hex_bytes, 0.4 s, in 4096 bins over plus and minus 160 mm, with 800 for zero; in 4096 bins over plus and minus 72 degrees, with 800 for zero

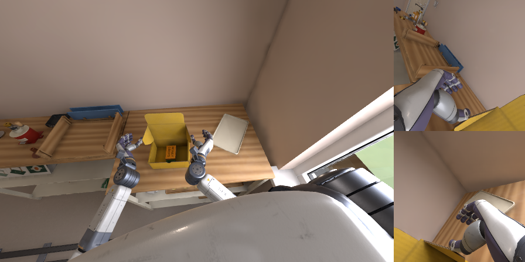R 11 555 395, -39 26 88, 92 0 40, 49, tips 13 12 124, 21 76 126, 4 76 125, -12 77 121, -28 79 109. L -316 556 376, 28 26 92, 96 0 -29, 49, tips 14 -12 124, 21 -76 125, 4 -76 126, -13 -77 121, -27 -79 109. Base. Head -18 53. Camera 739, 0 80 60, 100 0 0

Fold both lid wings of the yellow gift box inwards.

8246E88959D07FD7838598188337FF80080080080080080080080080080080080083093C89C62380A8828427FC7C97FF800800800800800800800800800800800800800800800800800
